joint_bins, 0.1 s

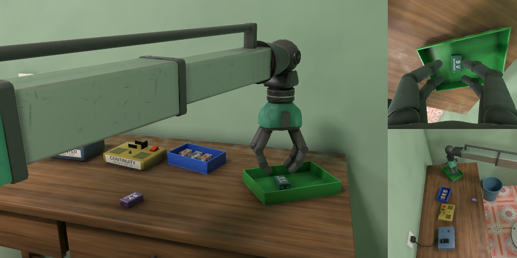R joints -45 223 240 -2 -92 47, 714 658 56, 0 -5 -100, 100 -3 0, 37, tips 19 -26 146, 18 26 147, -18 26 146, -18 -26 146. Torso joints 772. Camera 450 -146 411, 8 95 -30, 100 -10 -2

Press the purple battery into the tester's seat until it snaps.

126 122 122 129 128 139 80 128 128 128 128 128 128 128 128 128 128 128 128 128
